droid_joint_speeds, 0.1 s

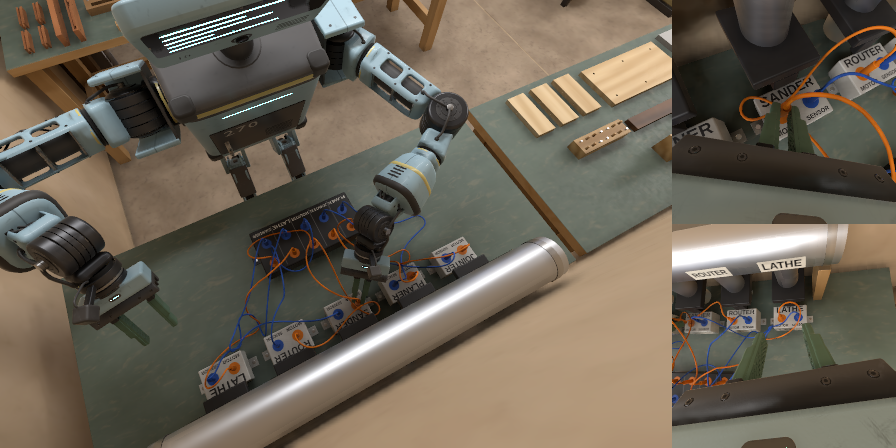R joints 148 74 -107 118 83 -67 37, 529 -353 290, 62 12 -78, 17 -99 -1, 46. L joints 109 29 -98 95 55 -45 43, 622 38 90, 55 -41 -73, -62 -79 -2, 11. Torso joints 422. Base. Camera 725 -94 935, -34 19 -92, 45 89 2

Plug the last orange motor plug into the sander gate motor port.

[0.00, 0.00, 0.00, 0.00, 0.00, 0.00, 0.00, 0.58, -0.06, -0.09, 0.00, -0.12, -0.01, 0.00, 0.03, 1.00, 0.000, 0.000, 0.000, 0.00]
